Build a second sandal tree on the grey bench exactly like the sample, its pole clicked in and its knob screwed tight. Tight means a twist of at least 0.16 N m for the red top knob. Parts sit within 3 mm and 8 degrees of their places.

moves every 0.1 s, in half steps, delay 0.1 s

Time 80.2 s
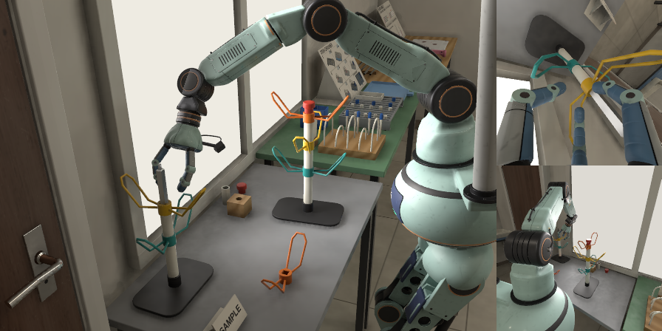C525 R450639525476585453466447422047t500468646i528516647m473516646e543548555

R520474558498534501500
R517490551499536503500
R514500545499538503500
R514506541499538503500
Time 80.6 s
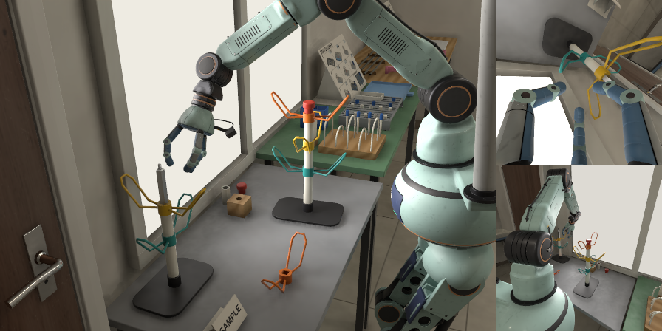C525 R454633538464584459450446433048t500468647i527516647m472516647e552537559

R511514538499536503500
R510516536499536503500
R510520536498536501500
R510520536498538501500
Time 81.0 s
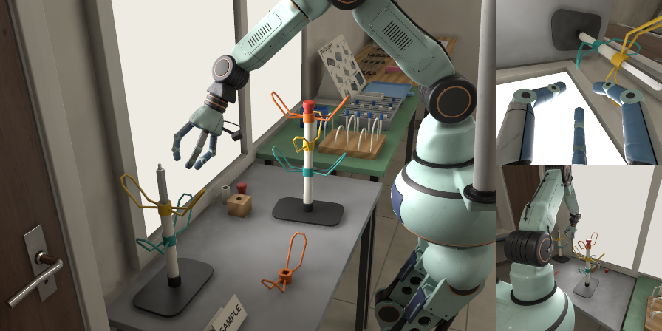C525 R457636547452583470434444450048t500468647i527516647m472516647e557533560

R509522534499538503500
R511524533499536503500
R511526533501536502500
R510526531501536502500
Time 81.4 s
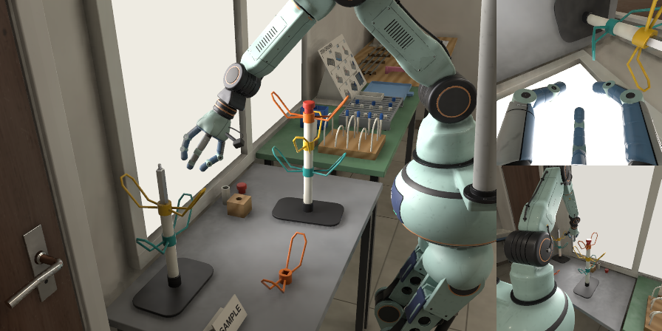C525 R459640555444581484424442471048t500468647i527516647m472516647e558531560

R510528531501538502500
R510528531501538502500
R509528530501536502500
R509528530501536502500
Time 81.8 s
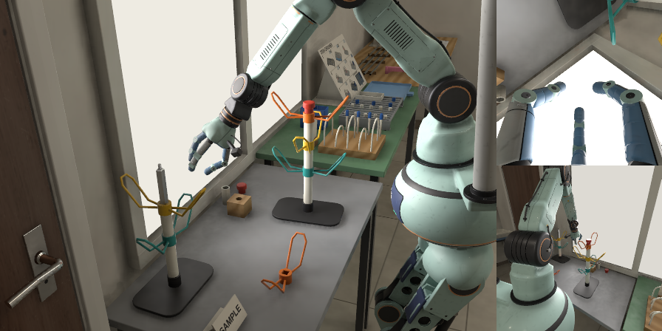C525 R460646563441581500420441493048t500468647i527516647m472516647e557532559

R510528531500538500500
R512530530500538500500
R510530531501538502500
R509528530501536502500
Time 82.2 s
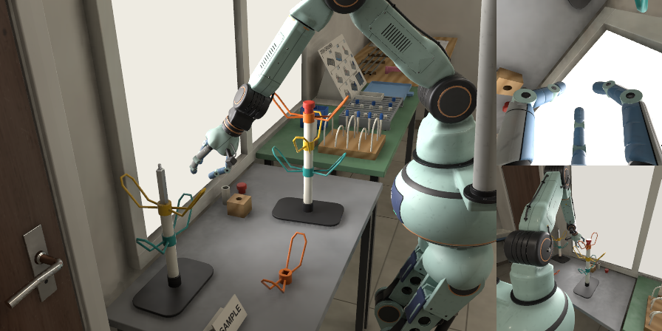C525 R463652570443580517421440516048t500468647i527516647m472516647e554535558

R509528530501536502500
R508528528501536502500
R508530528503536501500
R509530530503538501500
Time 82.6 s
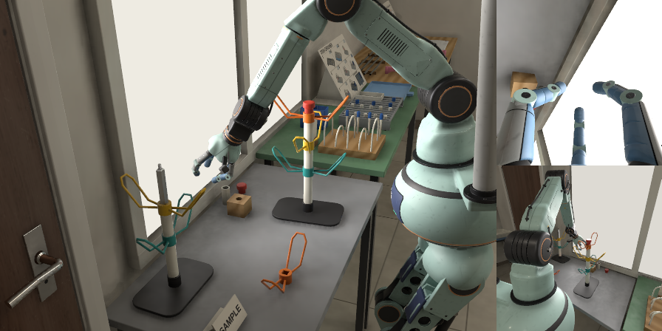C525 R465659577449579532429439536048t500468647i527516647m472516647e550540557

R510530531501538502500
R509528530501536502500
R507528531501536502500
R507530531501536502500
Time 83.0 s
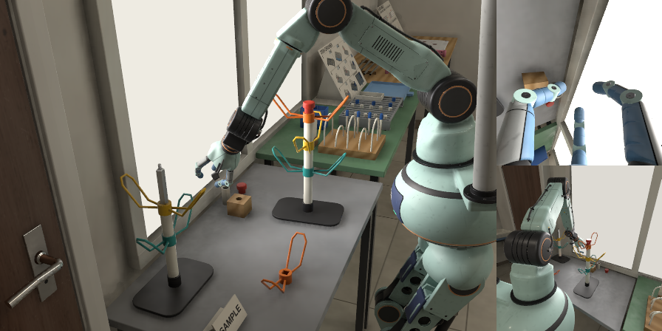C525 R467665584459579546443438554048t500468647i527516647m472516647e545546556

R509532530501538502500
R509532530501538502500
R508532532501536502500
R507532534501536502500
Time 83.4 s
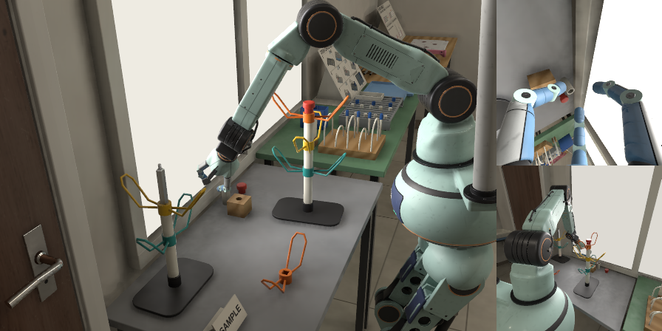C525 R469672591473578556461437568048t500468647i527516647m472516647e540554556

R506530532501536502500
R506532532502538503500
R506532532502536503500
R507534534501536502500
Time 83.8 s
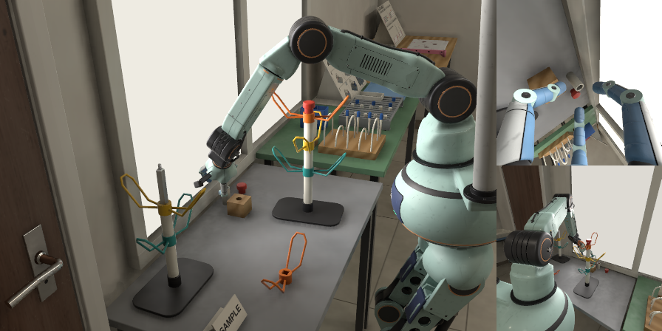C525 R471679599488577562483436575048t500468647i527516647m472516647e535564558

R505534535501536502500
R504534533501534502500
R502528527501526502500
R502520518501518502500
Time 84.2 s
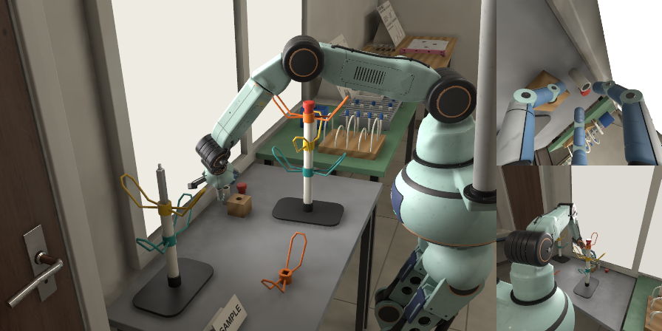C525 R473686606505577564504436577048t500468647i527516647m472516647e531577561

R501510509501510502500
R499502503
hold
R500500500500500500500
